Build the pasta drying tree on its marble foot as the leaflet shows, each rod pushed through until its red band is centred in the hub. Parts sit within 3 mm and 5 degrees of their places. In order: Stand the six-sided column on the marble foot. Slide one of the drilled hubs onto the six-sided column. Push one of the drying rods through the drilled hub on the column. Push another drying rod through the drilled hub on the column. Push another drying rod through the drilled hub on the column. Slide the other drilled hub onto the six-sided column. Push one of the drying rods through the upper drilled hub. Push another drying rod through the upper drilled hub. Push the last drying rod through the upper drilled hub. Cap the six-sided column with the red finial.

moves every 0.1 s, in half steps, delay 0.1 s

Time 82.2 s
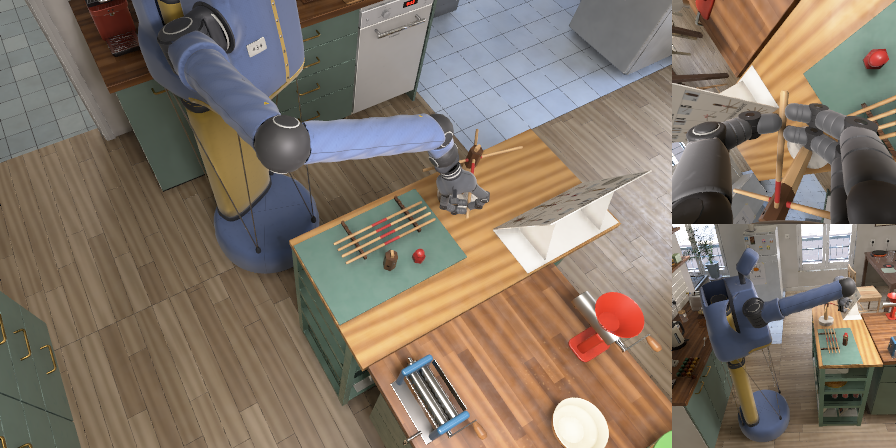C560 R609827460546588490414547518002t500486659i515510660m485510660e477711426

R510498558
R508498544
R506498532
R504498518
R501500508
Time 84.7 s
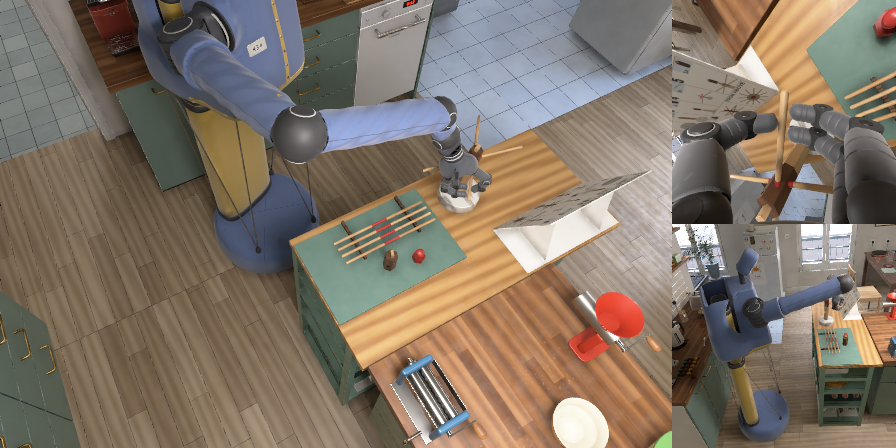C560 R612827473546588490414547518014t500480659i515517660m485517660e484711431

hold
hold
R496490506
R487474506
R477456507m500501500
R467448508e475466495
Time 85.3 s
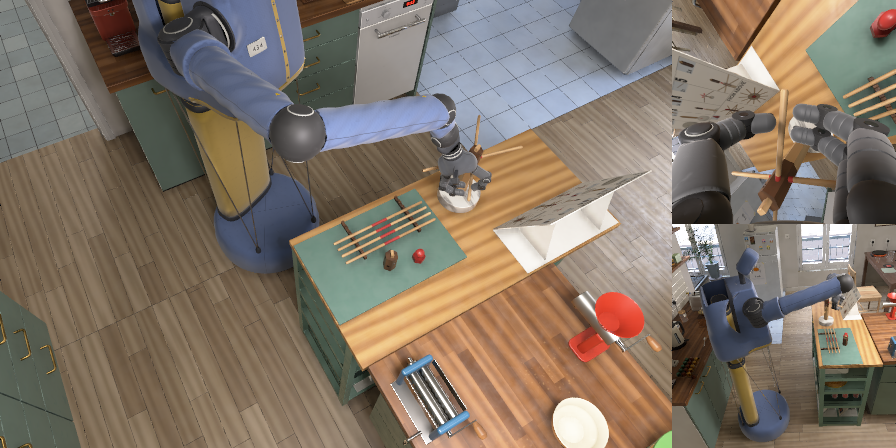C560 R611824473546588490414547518018t500479659i515519661m485519660e483710430

R450458508501504502500e467468489
R427476502501506504500
R408502496501512504500
R397522493504520505500
R393536492504526507500e462510474
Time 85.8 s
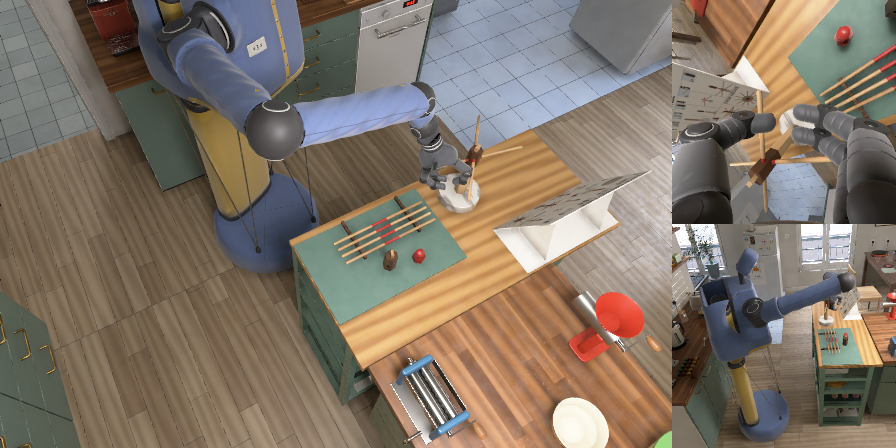C560 R592818473545589488415546525018t500479659i515520661m485520660e472703426

R393542492503530510500e470510478
R395546494503532510500e477514482
R395550494502534508500e477518480
R395550494502534508500e480518483
R393550494502532508500e482520485
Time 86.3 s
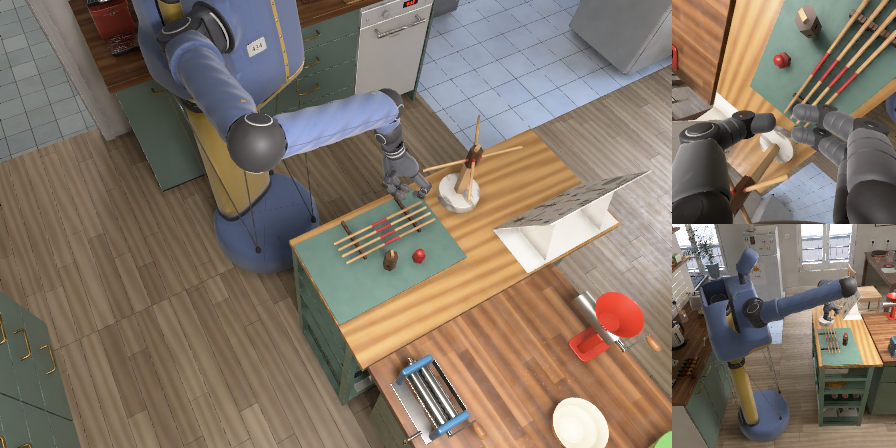C560 R563831470535591480423541550018t500479659i515520661m485520660e463705420

R393550494500532506500e488522487
R394550496500534506500e490522488
R396550497500534506500e492526488
R398550495499534504500e494526489
R397556493497530505500
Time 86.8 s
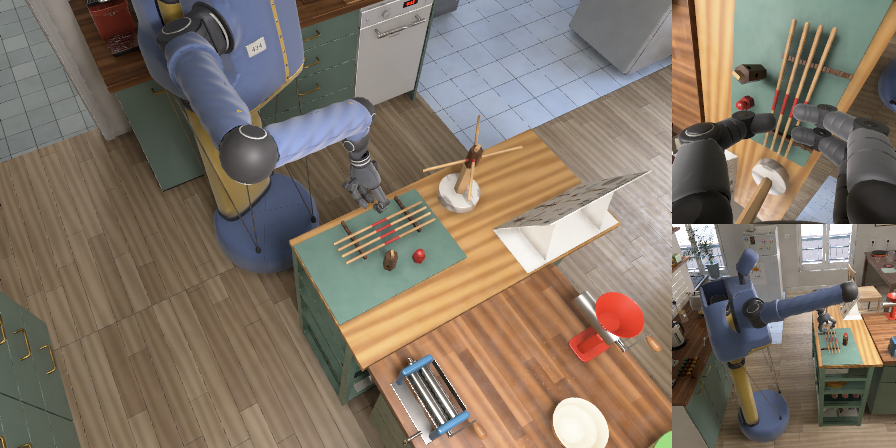C560 R535844467525593472440537571018t500479659i515520661m485520660e459710416

R401560492497526503500
R415564489499520503500
R436566485499512503500e484552482
R464560484
R490544488
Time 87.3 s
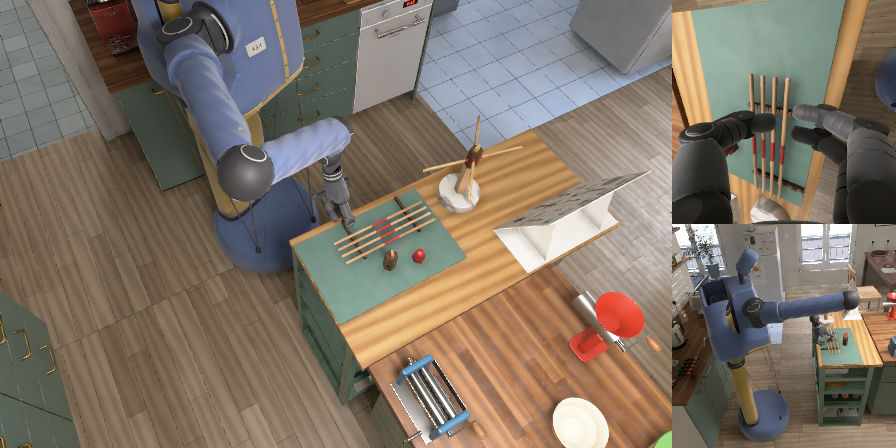C560 R513861463518593467454537580018t500479659i515520661m485520660e456721412

R500528494
hold
hold
hold
hold
